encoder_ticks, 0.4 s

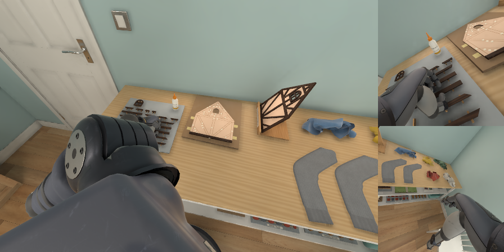R joints 70 122 -48 121 109 -69 6, 324 -487 409, 0 0 -100, 100 0 0, 96, tips 15 -12 123, 21 106 124, 4 106 125, -13 107 122, -28 104 102. L joints -45 22 46 112 43 -47 18, 249 560 16, 17 -10 -98, -73 -68 -5, 7, tips 17 -31 106, 18 -63 108, 6 -43 74, -10 -41 66, -21 -39 59. Torso joints 745. Base. Head 55 50. Camera 94 63 652, 37 52 -77, 82 -58 0
2845,3433,1506,3419,3285,1265,2116,96,15,-12,123,21,106,124,4,106,125,-13,107,122,-28,104,102,1534,2293,2574,3327,2539,1515,2248,7,17,-31,106,18,-63,108,6,-43,74,-10,-41,66,-21,-39,59,745,0,0,2048,2672,2617

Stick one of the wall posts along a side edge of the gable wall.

2844,3433,1508,3420,3285,1264,2117,96,15,-12,123,21,106,124,4,106,125,-13,107,122,-28,104,102,1538,2291,2568,3318,2536,1522,2244,7,18,-31,107,17,-63,108,6,-43,74,-10,-41,65,-21,-39,59,745,0,0,2048,2670,2617
